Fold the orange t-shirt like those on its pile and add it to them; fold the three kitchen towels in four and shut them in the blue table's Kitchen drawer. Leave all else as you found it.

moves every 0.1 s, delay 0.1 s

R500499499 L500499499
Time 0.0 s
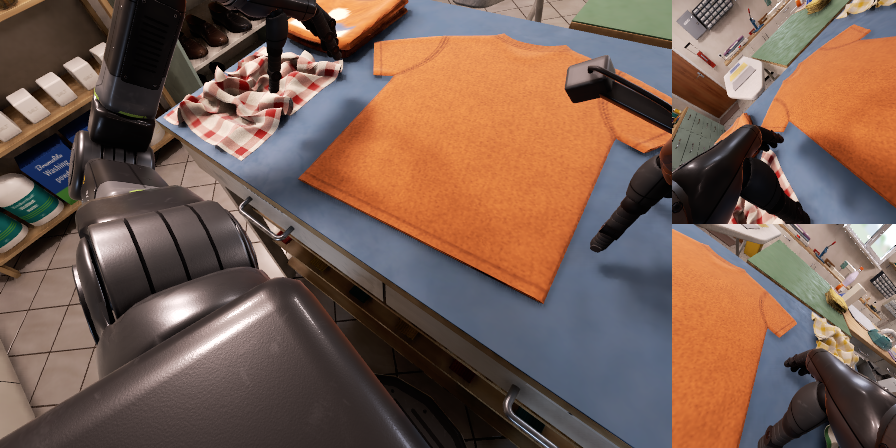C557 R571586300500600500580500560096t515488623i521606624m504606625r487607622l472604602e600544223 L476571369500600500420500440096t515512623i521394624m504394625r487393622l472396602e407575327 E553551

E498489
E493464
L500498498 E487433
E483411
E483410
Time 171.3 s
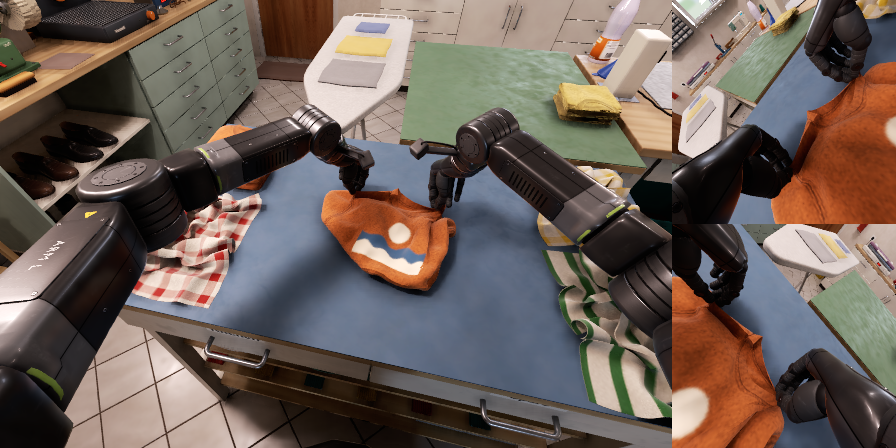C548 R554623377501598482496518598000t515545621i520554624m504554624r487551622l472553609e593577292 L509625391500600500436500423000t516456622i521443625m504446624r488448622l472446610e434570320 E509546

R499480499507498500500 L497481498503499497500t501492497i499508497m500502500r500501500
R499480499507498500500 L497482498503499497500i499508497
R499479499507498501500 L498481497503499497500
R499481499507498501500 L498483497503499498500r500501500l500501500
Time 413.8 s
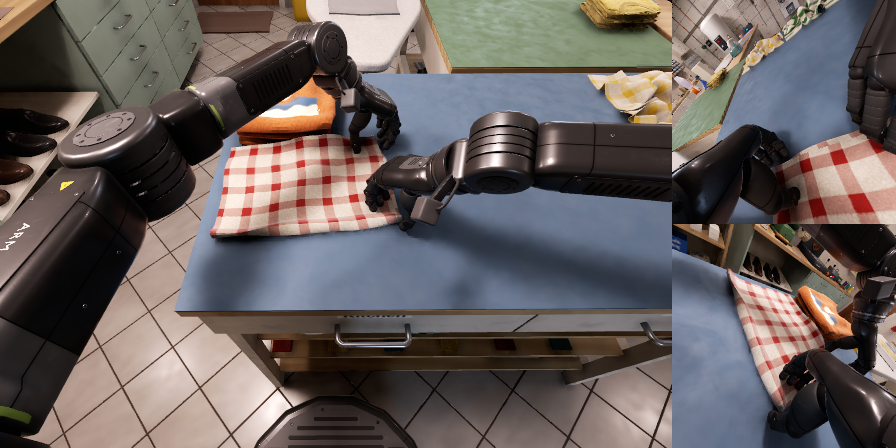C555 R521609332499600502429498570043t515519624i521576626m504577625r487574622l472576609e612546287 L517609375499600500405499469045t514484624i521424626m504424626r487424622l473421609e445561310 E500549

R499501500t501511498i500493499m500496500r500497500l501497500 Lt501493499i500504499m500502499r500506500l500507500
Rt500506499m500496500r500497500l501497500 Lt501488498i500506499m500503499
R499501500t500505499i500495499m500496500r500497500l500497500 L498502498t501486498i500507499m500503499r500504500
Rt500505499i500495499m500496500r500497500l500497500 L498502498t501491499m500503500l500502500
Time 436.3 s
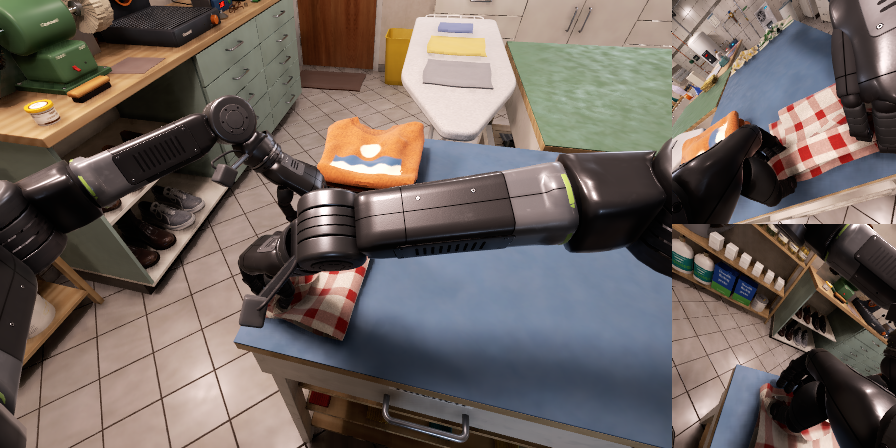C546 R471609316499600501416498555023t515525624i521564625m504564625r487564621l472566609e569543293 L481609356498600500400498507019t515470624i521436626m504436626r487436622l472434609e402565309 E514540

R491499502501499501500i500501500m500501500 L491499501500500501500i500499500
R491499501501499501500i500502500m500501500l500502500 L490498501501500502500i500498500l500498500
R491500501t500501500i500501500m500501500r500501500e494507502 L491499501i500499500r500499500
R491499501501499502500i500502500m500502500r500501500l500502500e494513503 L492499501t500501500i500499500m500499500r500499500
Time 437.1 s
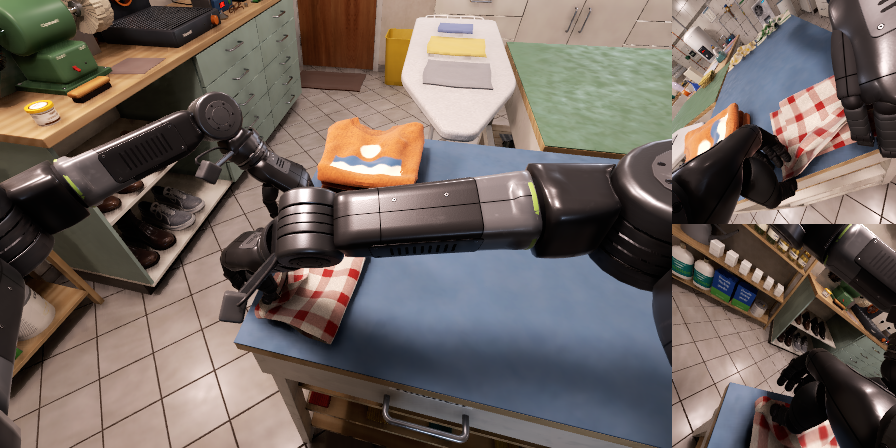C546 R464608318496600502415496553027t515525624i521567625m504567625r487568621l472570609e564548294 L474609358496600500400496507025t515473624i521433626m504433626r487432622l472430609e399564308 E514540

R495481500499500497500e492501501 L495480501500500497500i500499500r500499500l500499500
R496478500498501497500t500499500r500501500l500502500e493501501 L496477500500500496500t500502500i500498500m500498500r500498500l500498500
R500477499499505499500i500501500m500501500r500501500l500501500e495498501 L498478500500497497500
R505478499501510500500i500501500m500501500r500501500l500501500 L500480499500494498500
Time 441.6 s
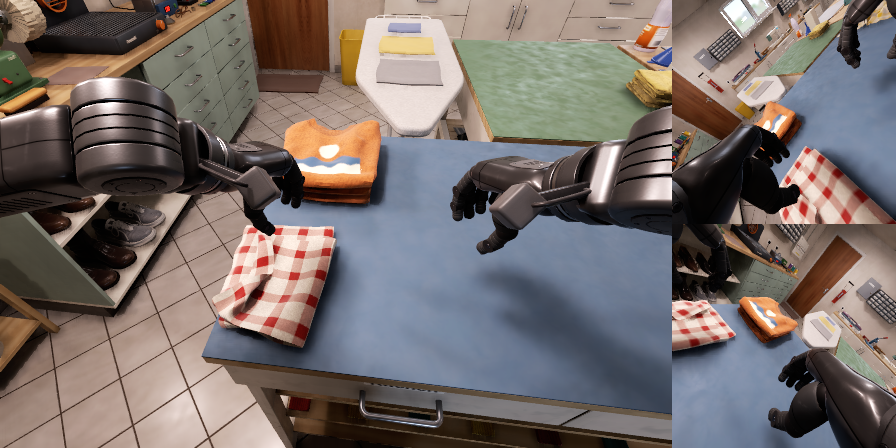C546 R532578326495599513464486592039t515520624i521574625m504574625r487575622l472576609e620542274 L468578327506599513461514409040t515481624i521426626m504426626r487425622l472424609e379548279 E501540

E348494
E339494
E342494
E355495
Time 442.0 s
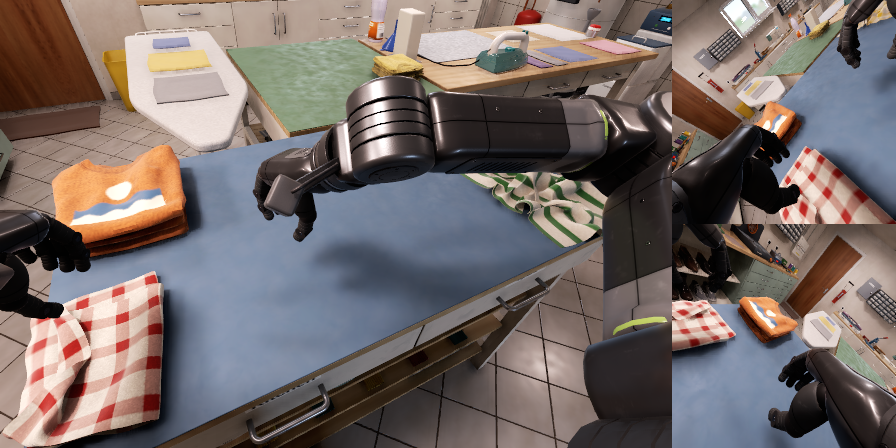C543 R468579327488599507416486553039t515520624i521574625m504574625r487575622l472576609e569543337 L415579289497599514523514404040t515481624i521426626m504426626r487425622l472424609e372549198 E464538

E378495
E409496
E445498
hold
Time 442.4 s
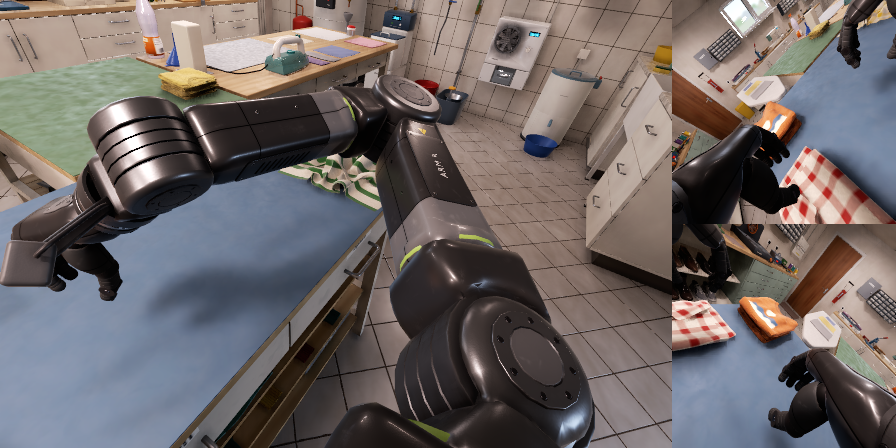C540 R428580304486599502402486512039t515520624i521574625m504574625r487575622l472576609e515544356 L397580247491599511562514423040t515481624i521426626m504426626r487425622l472424609e397550147 E439537

hold
hold
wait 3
E502500
E516503
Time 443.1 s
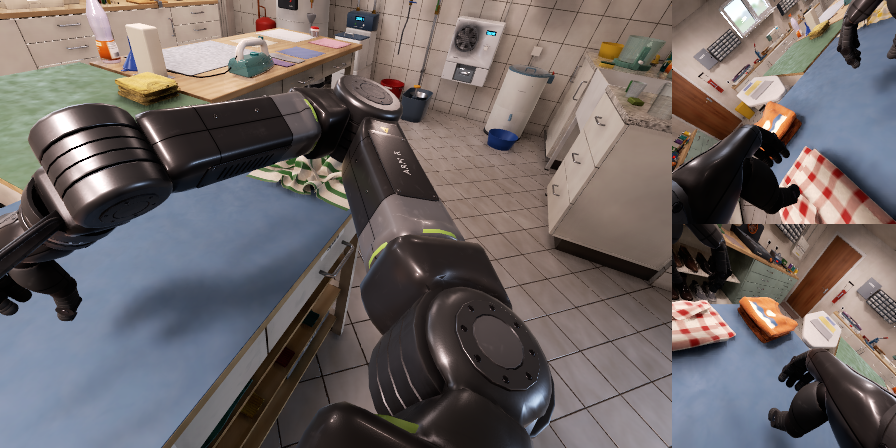C540 R426580301486599501401486509039t515520624i521574625m504574625r487575622l472576609e511544357 L396580244491599511565514425040t515481624i521426626m504426626r487425622l472424609e400550143 E437537

E543508
E578514
E611520
E636525
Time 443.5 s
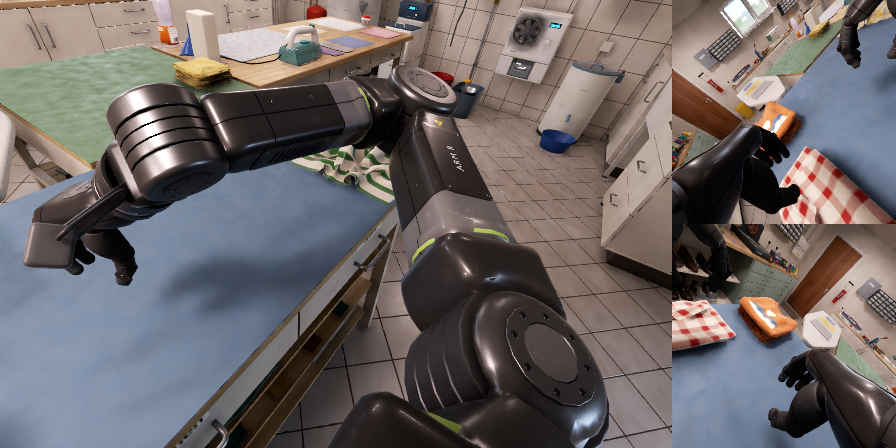C544 R446579317487599504407486533039t515520624i521574625m504574625r487575622l472576609e542543350 L403579269494599513544514411040t515481624i521426626m504426626r487425622l472424609e382549171 E451540

E649527
E649527
E634524
E607519
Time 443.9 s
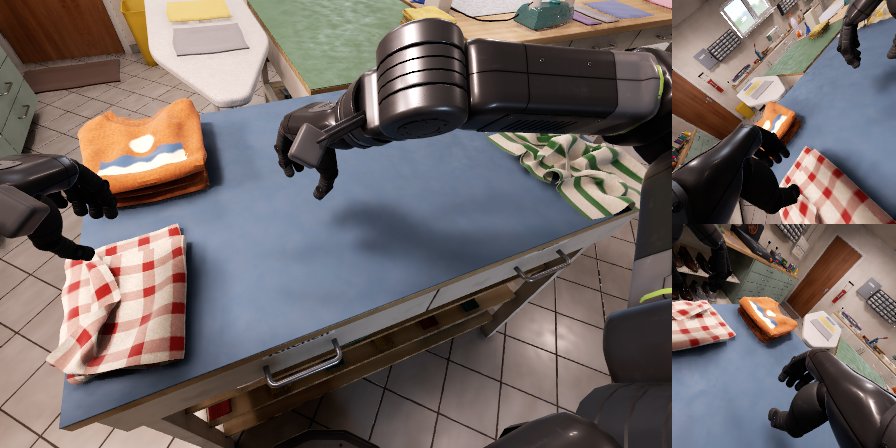C552 R506576333492599511441486580039t515520624i521574625m504574625r487575622l472576609e604540305 L443576317502599514486514402040t515481624i521426626m504426626r487425622l472424609e370546248 E486546

E570513
hold
hold
hold
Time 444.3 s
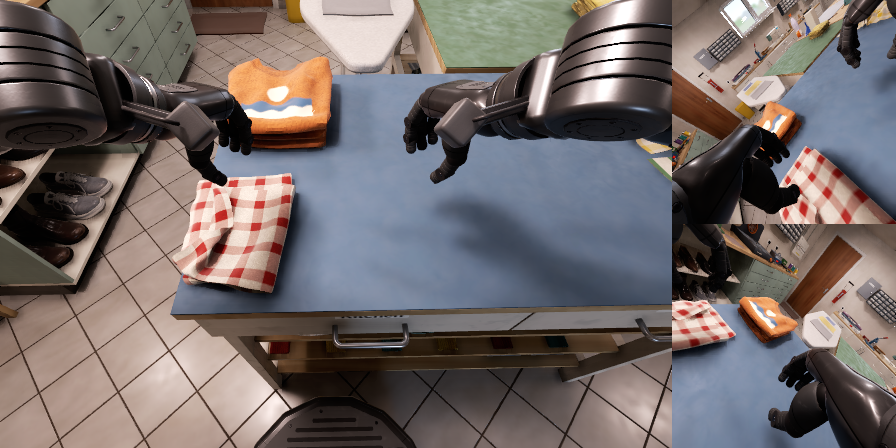C555 R530575329494599513462486591039t515520624i521574625m504574625r487575622l472576609e619539279 L465575328505599513463514408040t515481624i521426626m504426626r487425622l472424609e378545279 E500549

hold
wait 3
B500498500
B499494500
B498487500
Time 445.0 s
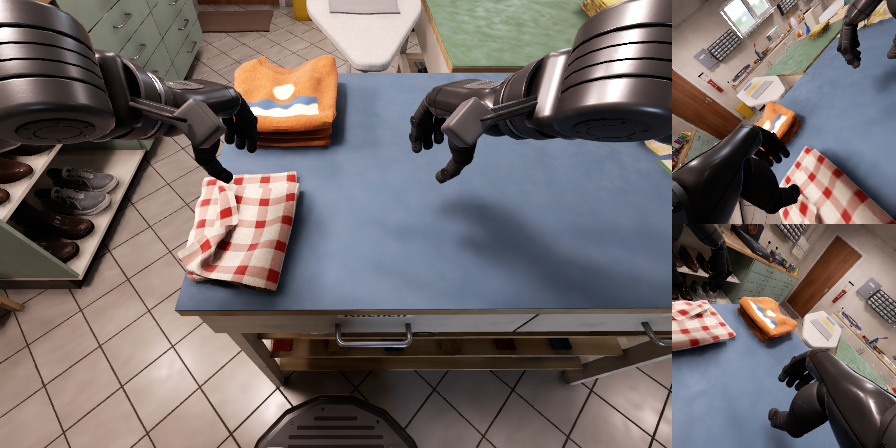C555 R531575328495599513462486592039t515520624i521574625m504574625r487575622l472576609e620539278 L466575328506599513463514408040t515481624i521426626m504426626r487425622l472424609e379545279 E500549

B497481500
B497474500
B496468500
B495462500
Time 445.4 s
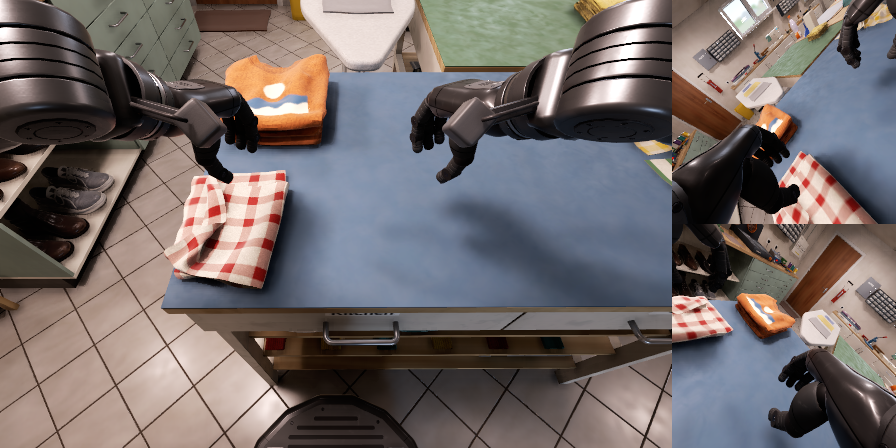C555 R531575328495599513462486592039t515520624i521574625m504574625r487575622l472576609e622539278 L466575328506599513463515408040t515481624i521426626m504426626r487425622l472424609e381545279 E500549

B494458500
B493453500
B493448500
B492442501
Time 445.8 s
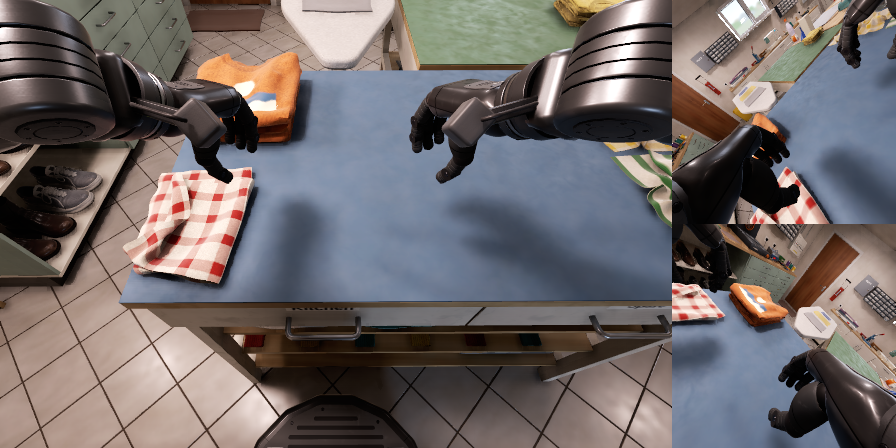C555 R531575328495599513462486592039t515520624i521574625m504574625r487575622l472576609e622539278 L466575328506599513463514408040t515481624i521426626m504426626r487425622l472424609e382545279 E500549

B492438501
B491435500
B491433500
B490429500
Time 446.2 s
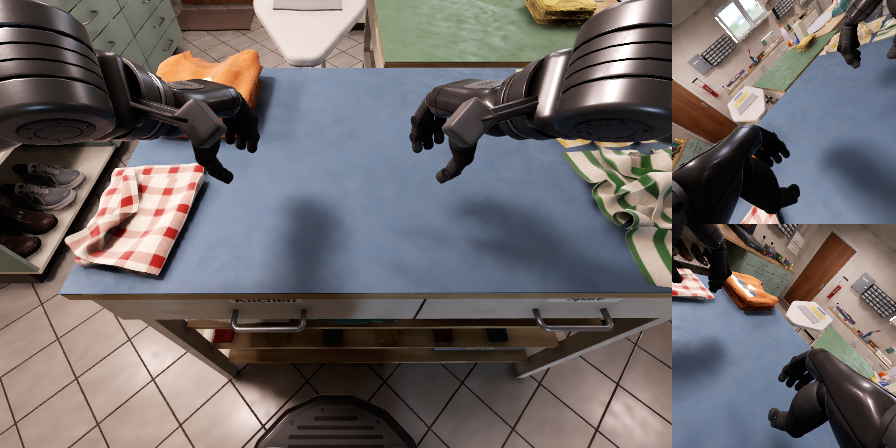C555 R531575328495599513462486592039t515520624i521574625m504574625r487575622l472576609e623539278 L466575328505599513463514408040t515481624i521426626m504426626r487425622l472424609e382545279 E500549

B490428500
B490426500
B490426501
B490424501
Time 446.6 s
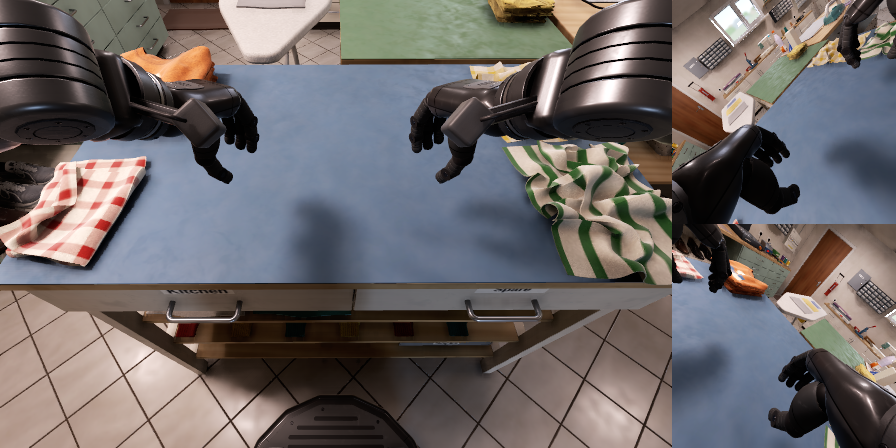C555 R531575328494599513462486592039t515520624i521574625m504574625r487575622l472576609e622539278 L466575328505599513463514408040t515481624i521426626m504426626r487425622l472424609e382545279 E500549

B489424500
B489425500
B490427500
B491429500
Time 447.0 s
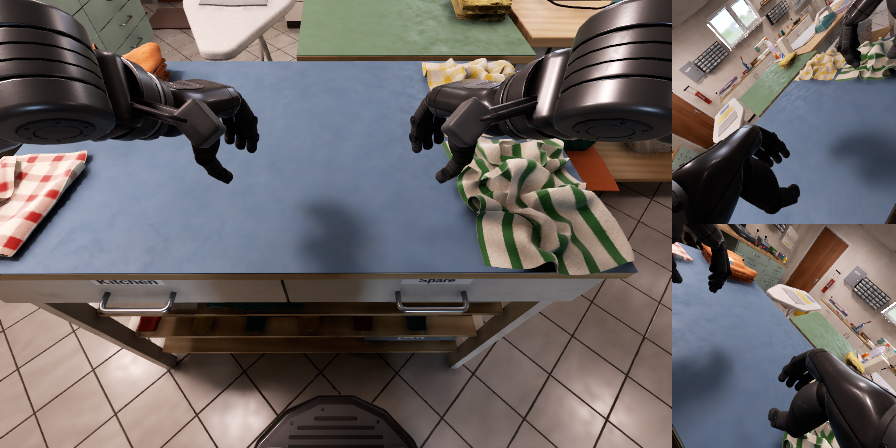C555 R531575328494599513462486592039t515520624i521574625m504574625r487575622l472576609e622539278 L466575328505599513463514408040t515481624i521426626m504426626r487425622l472424609e382545279 E500549

B491431500
B491433500
B491436501
B491440500
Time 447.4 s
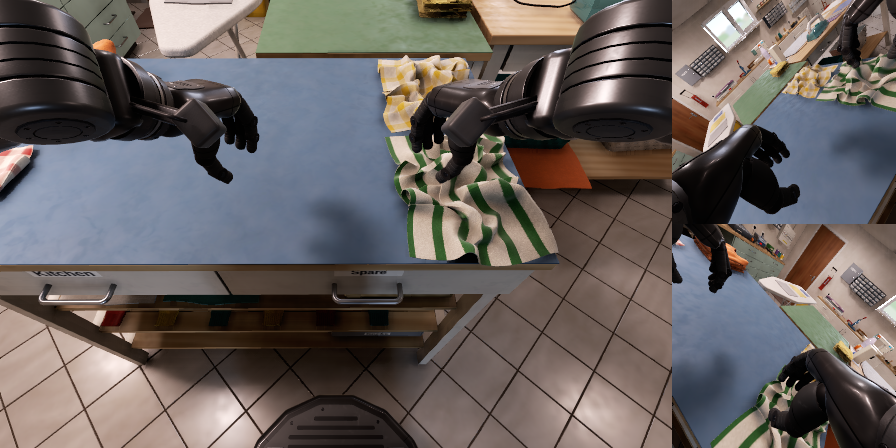C555 R531575328495599513462486592039t515520624i521574625m504574625r487575622l472576609e622539278 L466575328505599513463514408040t515481624i521426626m504426626r487425622l472424609e382545279 E500549

B492445500
B493449500
B494454501
B495459500
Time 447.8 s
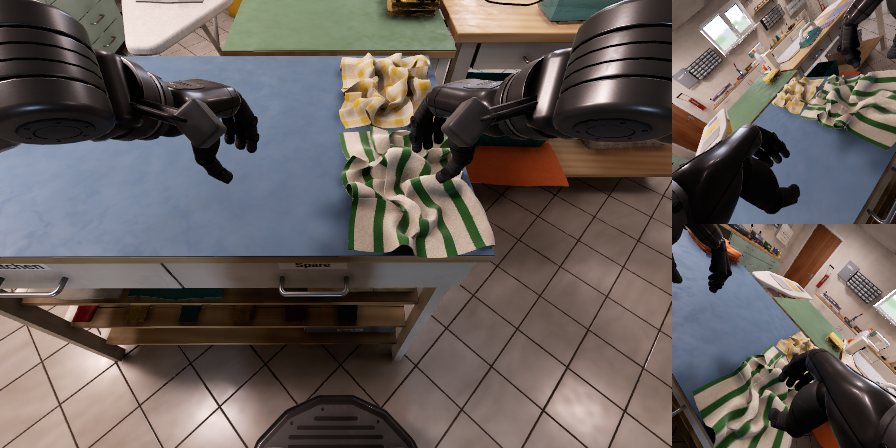C555 R530575328494599513462486592039t515520624i521574625m504574625r487575622l472576609e620539278 L466575328505599513463514408040t515481624i521426626m504426626r487425622l472424609e380545279 E500549

B495465500
B496471500
B497477500
B498483500
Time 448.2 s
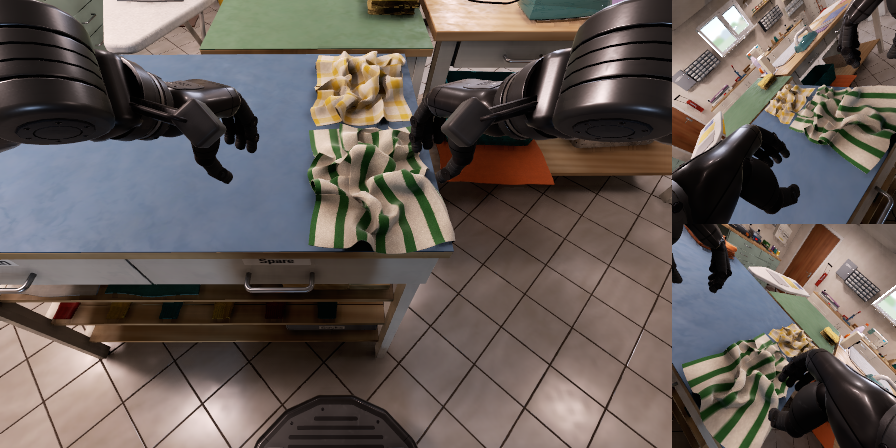C555 R530575328494599513462486592039t515520624i521574625m504574625r487575622l472576609e619539278 L466575328505599513463514408040t515481624i521426626m504426626r487425622l472424609e379545279 E500549

B498489500
hold
hold
hold
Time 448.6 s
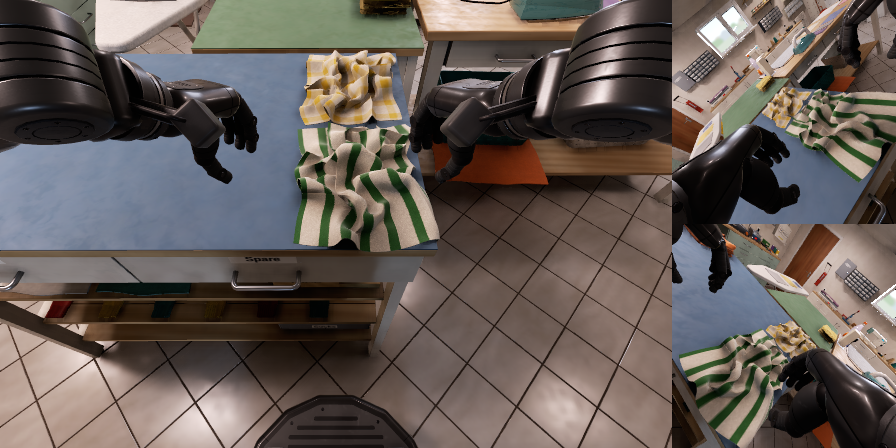C555 R530575328494599513462486592039t515520624i521574625m504574625r487575622l472576609e618539278 L466575328505599513463514408040t515481624i521426626m504426626r487425622l472424609e378545279 E500549

hold
hold
hold
R503504498499497499500t500499500i500501500m500501500l500501500 L506504497499503501500l500499500
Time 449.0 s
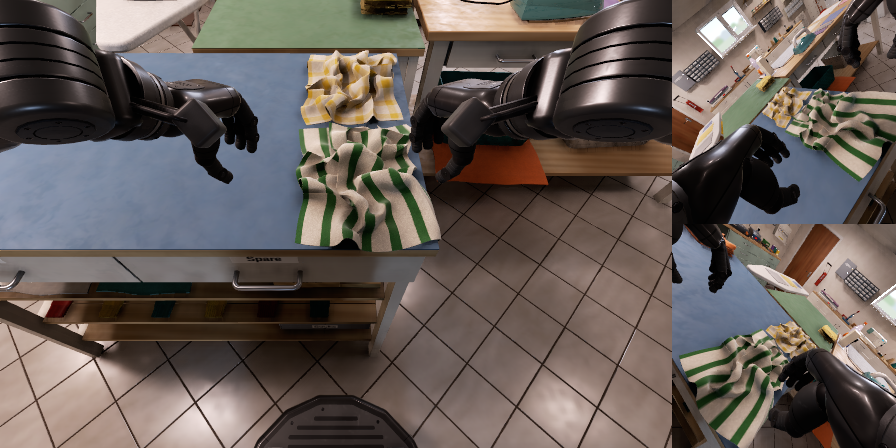C555 R531575328495599513462486592039t515520624i521574625m504574625r487575622l472576609e619539278 L466575328505599513463514408040t515481624i521426626m504426626r487425622l472424609e378545279 E500549

R504509496498494499500 L510509496498506501500i500499499m500499499r500499500
R506513496498492499500 L514513495498509501500
R506513496498492499500r500501500 L514513495498509501500t500501500m500499500
R506513496498492498500 L514512494498509501500
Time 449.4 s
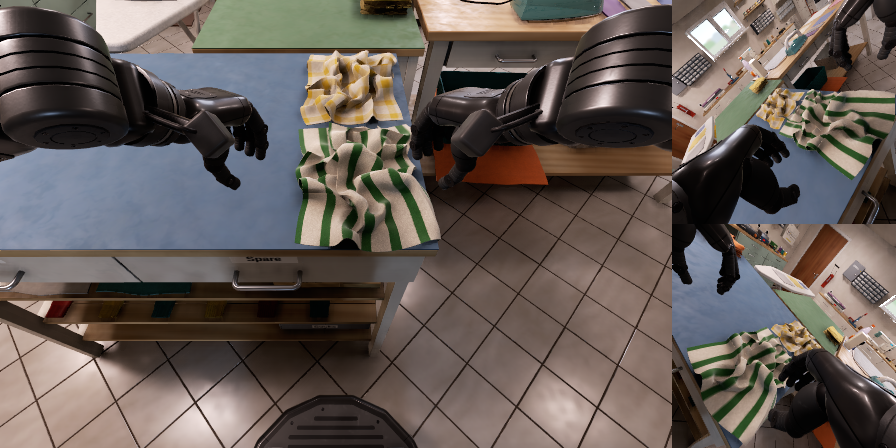C555 R532579327495599510455488589041t515519624i521575625m504575625r487575622l472577609e621542276 L470579327505599511455512411040t515481624i522425625m504425625r487425622l472423609e380547282 E500549

R505512496498491498500t500499500i500501500m500501500l500501500 L514512494498508502500l500499500
R505512496497491498500 L514513495498508502500
R506512496497492499500 L514513495498508501500t500501500r500499500
R506512496498492499500 L513513495498509501500
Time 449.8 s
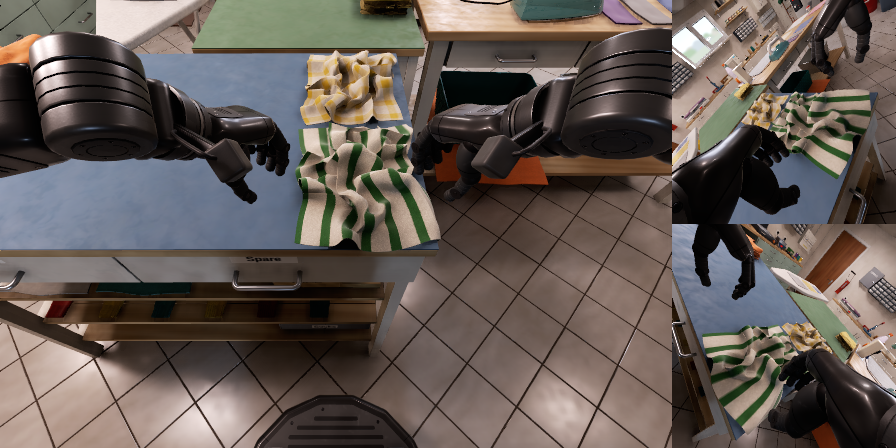C555 R534584326497600506445493583042t515518624i521576625m504576625r487576622l472578609e623544273 L475584325503600507445508417042t515481624i522425625m504425625r487424622l472422609e383549285 E500549

R506513496498492499500r500501500l500501500 L514512494498509501500i499499501m500499500l501499500
R505513496498492498500 L514512494498509502500
R505513496497492498500t500499500 L514512495498508501500i500499500
R505512496497492498500 L513513495498508501500
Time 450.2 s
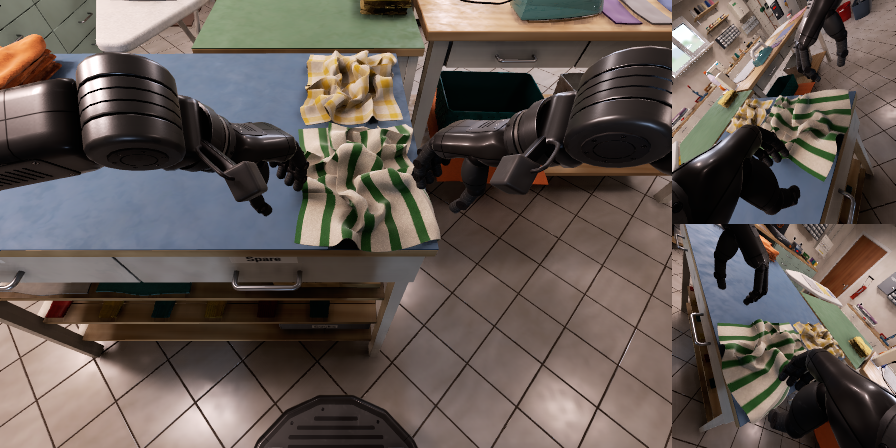C555 R537589325498600503436496577042t515518624i521576625m504576625r487576622l472579609e625547271 L481589323502600504435504424043t515482624i521424626m504424626r487424622l473421609e386551289 E500549

R505512496498492499500 L512512495498508501500
R503507497499495499500 L508507496
hold
L500499499500500500500
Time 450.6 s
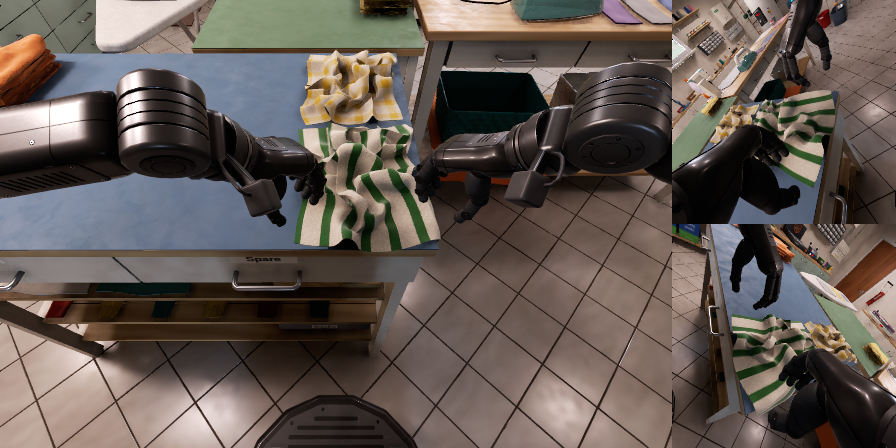C555 R538593324500600500430500571043t514518624i521576625m504576625r487577622l472579609e625548270 L485593322501600501429502429043t515482624i521424625m504424626r487424622l473421609e389553291 E500549

hold
hold
hold
hold
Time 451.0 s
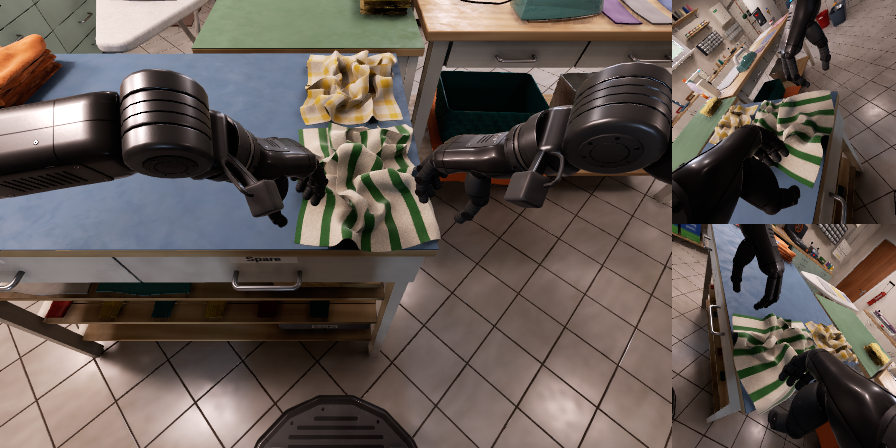C555 R538593324500600500430500571043t514518624i521576625m504576625r487577622l472579609e625548270 L485593322501600501429502429043t515482624i521424625m504424626r487424622l473421609e389553291 E500549

R499499498 L499499498
hold
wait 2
L499508499
L499516499e499506499
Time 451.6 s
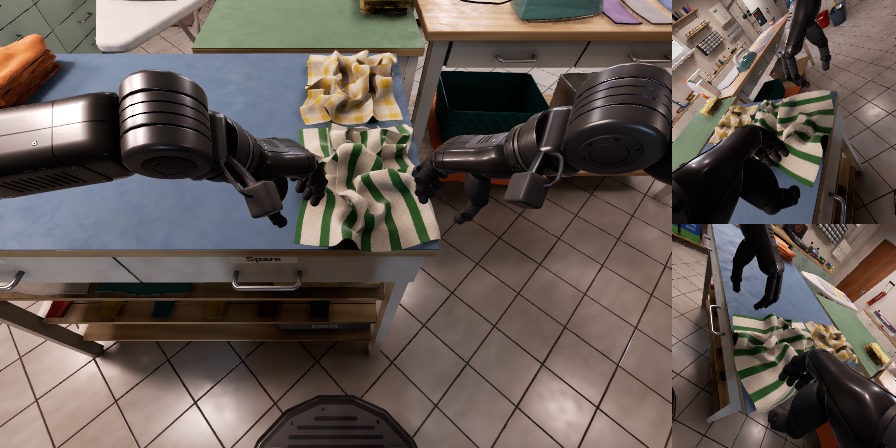C555 R538593323500600500430500571043t514518624i521576625m504576625r487577622l472579609e625548270 L485593322501600501429502429043t515482624i521424625m504424626r487424622l473421609e389553291 E500549

L499522499e499509499
L500520499e500509499
L500520499
L500518499
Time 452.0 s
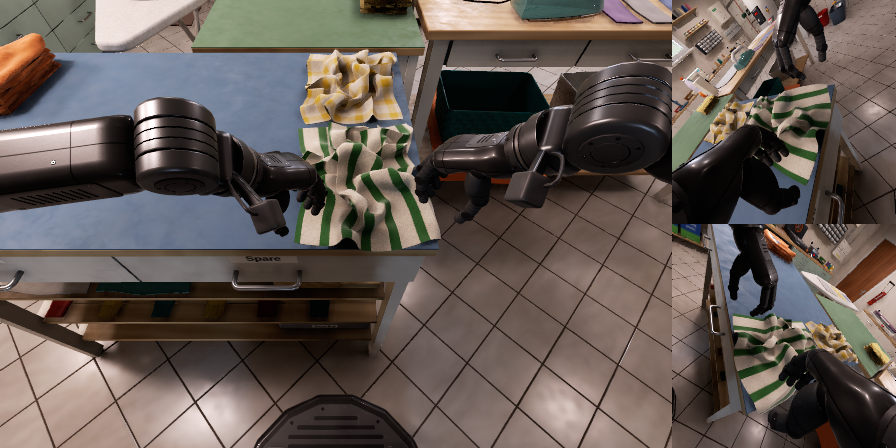C555 R538593323500600500430500571043t514518624i521576625m504576625r487577622l472579609e625548270 L484602322501600501429502429043t515482624i521424625m504424626r487424622l473421609e388557290 E500549

L500517499
L500514499
L500510499
L500505500
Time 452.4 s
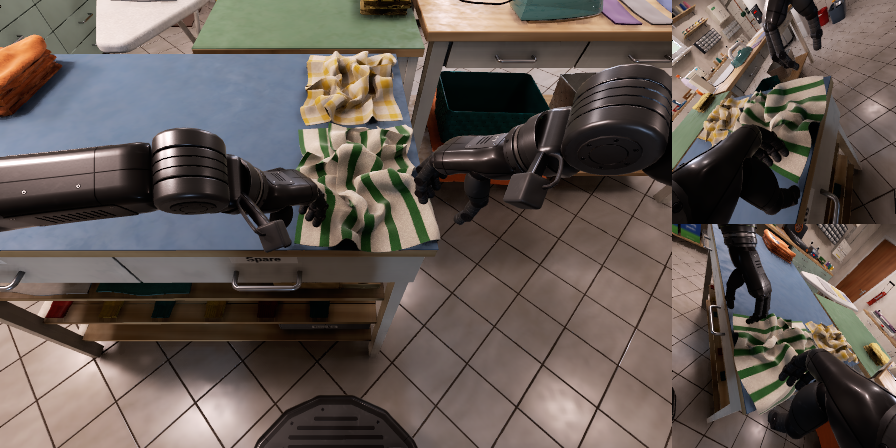C555 R538594324500600500430500571043t514518624i521576625m504576625r487577622l472579609e625548270 L485608322501600501429502429043t515482624i521424625m504424626r487424622l473421609e388561290 E500549

L500502499
hold
Lt500499500i500502500m500501500r500501500l500502500
L500501499t501496500r500505500l500506500
Lt501491499i500504500m500502500
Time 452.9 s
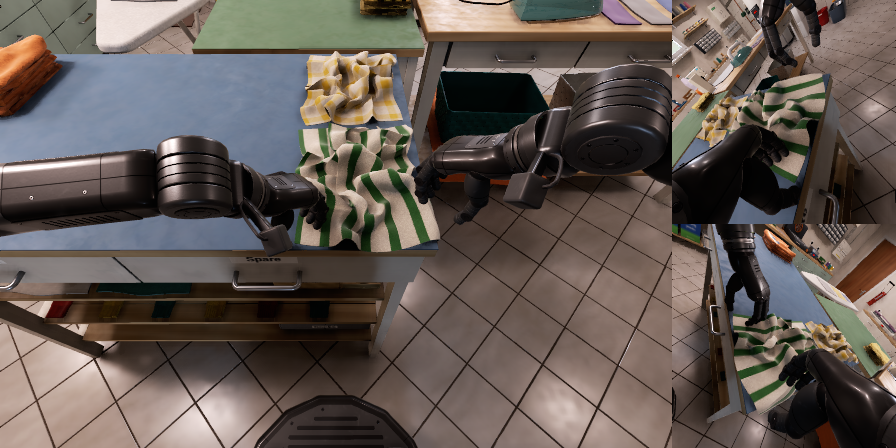C555 R538594324500600500430500571043t514518624i521576625m504576625r487577622l472579609e625548270 L485609322501600501429502429043t514482624i521425625m504424625r487424622l473422609e389561290 E500549

Lt501487498i500505499m500503499r500504500
L500501500t501486498i500505499m500504499r500503500l500502500
Li500505499m500504499r500503500l500503500
Lt500507502i500500501m500501501r500499500l500499500
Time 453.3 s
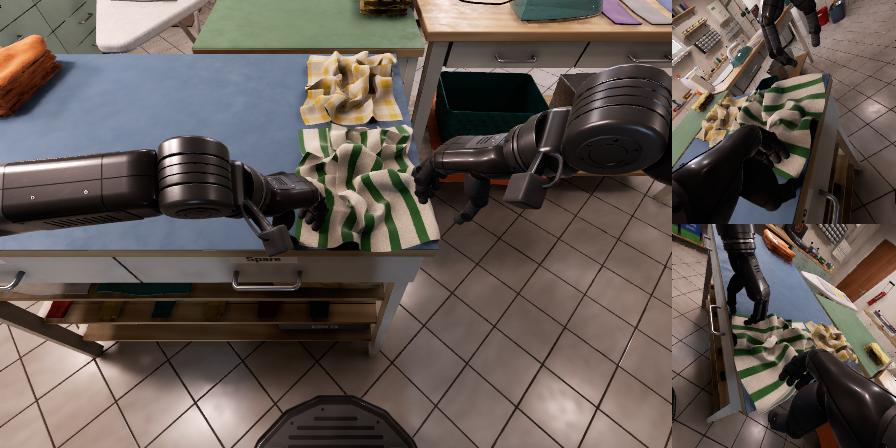C555 R538594324500600500430500571043t514518624i521576625m504576625r487577622l472579609e625548270 L485609322501600501429502429026t516470623i521430624m504428624r487430622l473428609e389561290 E500549

L500500499t500504501m500499501r500502500l500502500
Lt500498500i500501500m500500501l500502500
L501500500t500492499i500503500m500502500r500503500l500503500
L501500501t500491498i500504499
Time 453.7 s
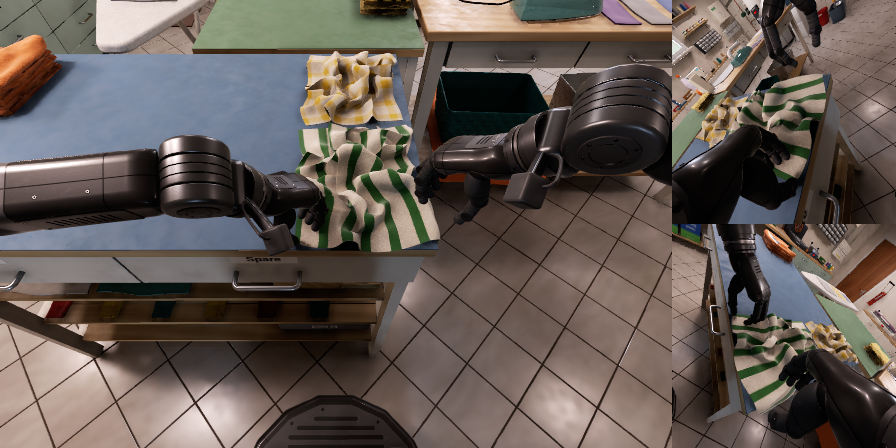C555 R538594324500600500430500571043t514518624i521576625m504576625r487577622l472579609e625548270 L485609323501600502429502429026t516470623i521431625m504429625r487432622l473430609e389561290 E500549

L501500501t500492498i500505499m500503499r500502500l500502500
L501500500m500503500r500503500l500503500
L501500500t500496499i500503500
L501500501
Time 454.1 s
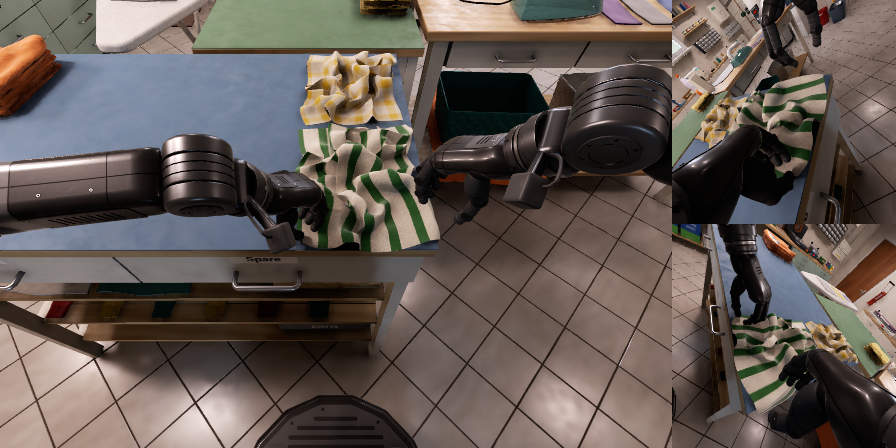C555 R538594324500600500430500571043t514518624i521576625m504576625r487577622l472579609e625548270 L486609323501600501429502429012t516461621i521436624m504433624r487435622l473433609e390561291 E500549

L501500501t500498500i500502500m500501500r500502500l500502500
L501500501t500501501i499500500
L501500501t499509503i500500501m500502501
L501499501t500507502i500497501m500498501r500502500l500502500
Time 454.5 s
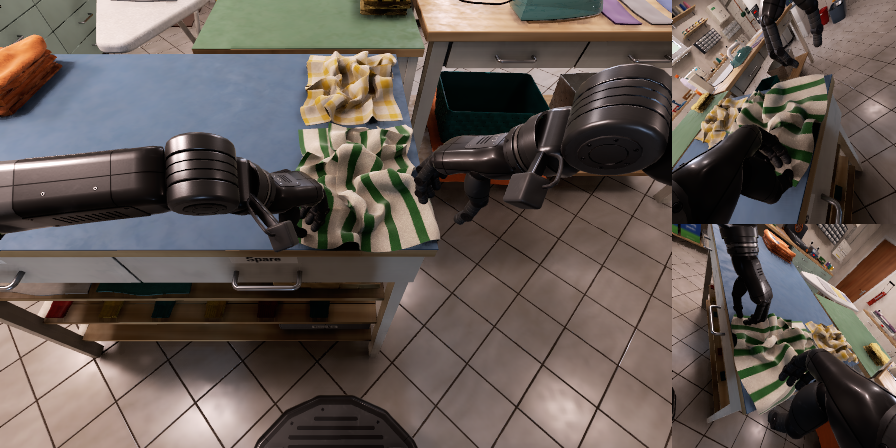C555 R538594324500600500430500571043t514518624i521576625m504576625r487577622l472579609e625548270 L486609324501600501429502429009t516460622i521438624m504435624r487437622l473435609e390561292 E500549

L501499501t500500501i500499501m500499501
L501500501t501492498i500503500m500501500r500502500l500502500
L501500501t501491497i500504499
L501500500t501492498i500504499m500503500r500502500l500502500
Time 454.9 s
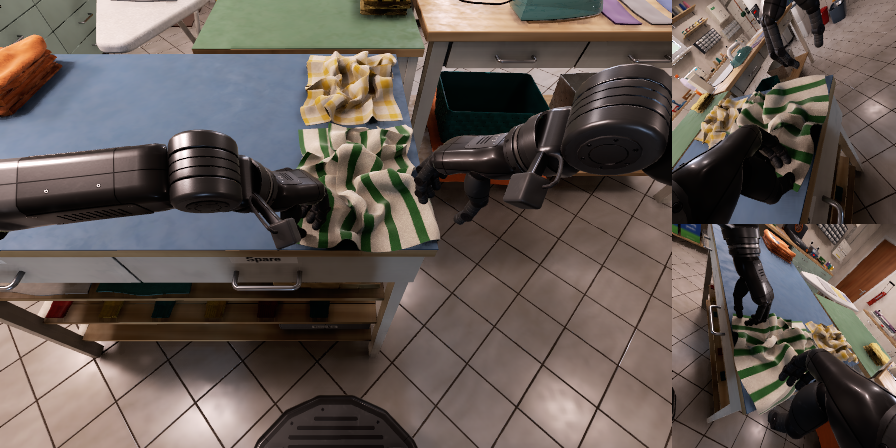C555 R538594324500600500430500571043t514518624i521576625m504576625r487577622l472579609e625548270 L487609325501600501429502429008t516460622i521439624m504436624r487439622l473437609e391561292 E500549

L501500500
R499499499
Lt499509504i500499502m500502501r500502500l500502500
Li500499502m500503501l500501500
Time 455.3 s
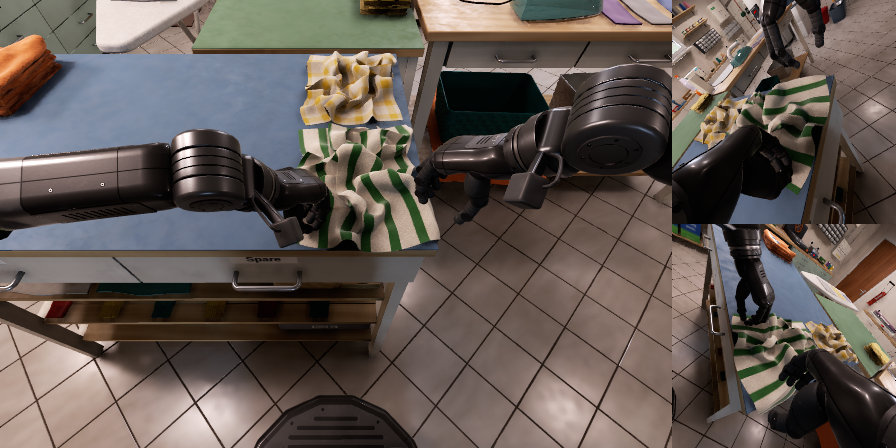C555 R538594324500600500430500571043t514518624i521576625m504576625r487577622l472579609e625548270 L487609325501600501429502429000t516455621i521442624m504439624r487440622l473439609e391561292 E500549

Lt499506502i500501501r500503500l500503500
L500500500t499503501i500500501
Lt500497500i500501500r500504500l500504500
Lt500492498i500503499m500501500
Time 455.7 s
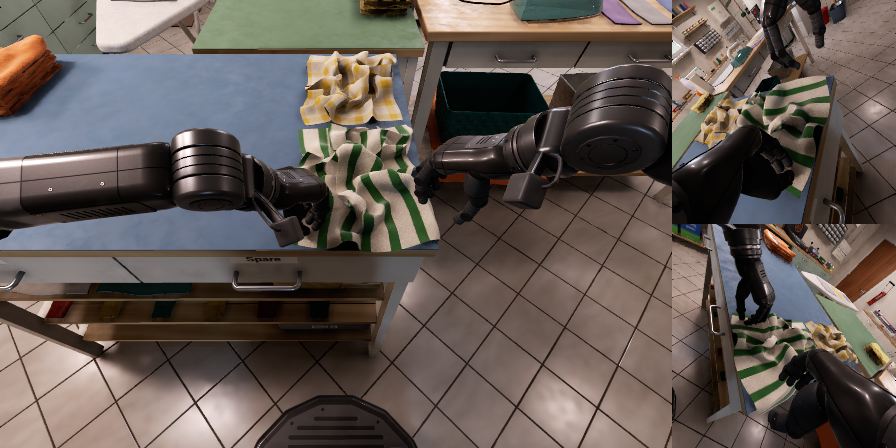C555 R538594324500600500430500571043t514518624i521576625m504576625r487577622l472579609e625548270 L488609325501600501429502429003t515461624i521443625m504442625r487443622l472442609e392561292 E500549

Lt501488496i500505498m500502499
Lt501492497r500502499l500502500
Lt501494497m500502499
Lt501494498r500501500
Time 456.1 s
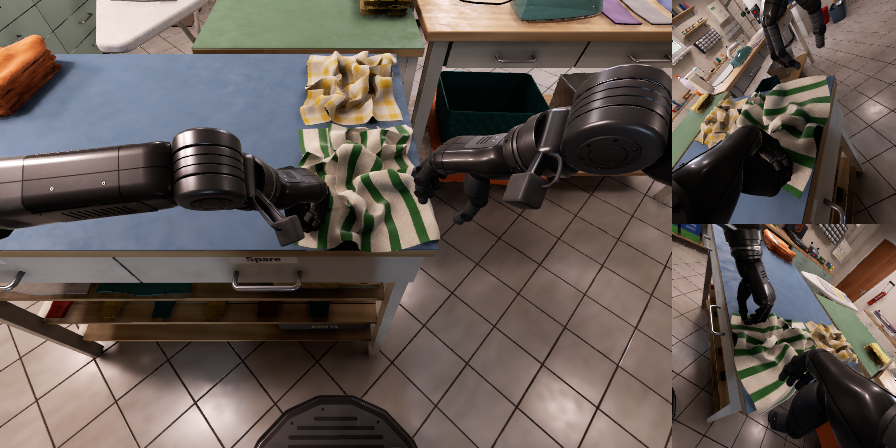C555 R538594324500600500430500571043t514518624i521576625m504576625r487577622l472579609e625548270 L488609325501600501429502429000t515454622i521445624m504444624r487447621l472445610e392561292 E500549

Lt500502502i500502501m500503501r500505500l500505500
Ll500506500
Lt500501502i500503501m500503501r500505500
Lt500497501i500505500m500504501
Lt500496500i500506499m500505500
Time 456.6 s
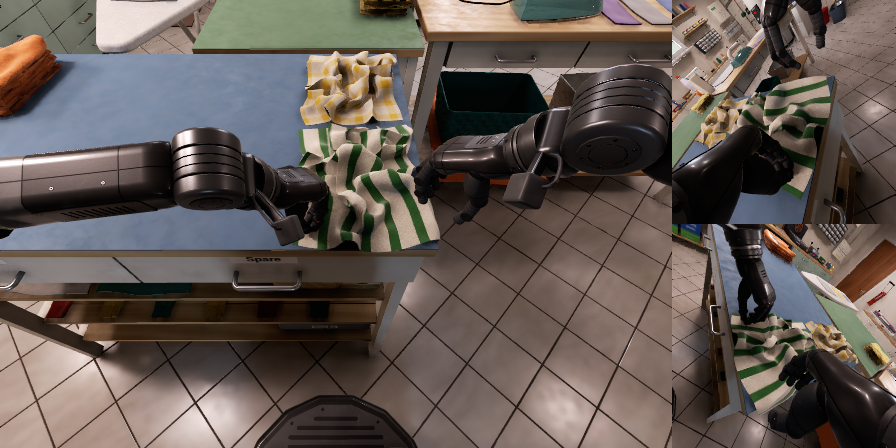C555 R538594324500600500430500571043t514518624i521576625m504576625r487577622l472579609e625548270 L488609325501600502429502429000t515457625i521446626m504447625r487452622l472451610e392561292 E500549

Li500507498m500506500
Lt501494498m500503499
Lt501488496i499509496m501503498
Lt502483494i499512496m501504498
